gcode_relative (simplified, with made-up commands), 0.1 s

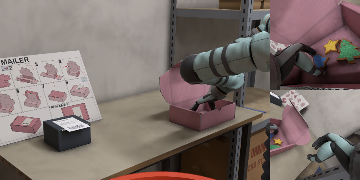R 511 -235 230, 15 16 -98, 89 41 20, 29, tips 13 18 104, 18 60 105, 3 60 105. L 493 -4 15, 0 0 -100, -91 -42 0, 61, tips 13 -3 105, 18 -77 105, 4 -76 105. Base. Camera -323 1104 471, 72 -65 -25, -67 -74 1

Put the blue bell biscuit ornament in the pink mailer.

T1 G91 G1 X0.0 Y0.0 Z0.0 A0.0 B0.0 C0.0 S29.0
T2 G91 G1 X0.0 Y0.0 Z0.0 A0.0 B0.0 C0.0 S55.6
T2 M100 (thumb) -0.6 7.9 0.0
T2 M100 (index) 1.0 -3.4 0.0
T2 M100 (middle) 0.0 -2.9 1.2
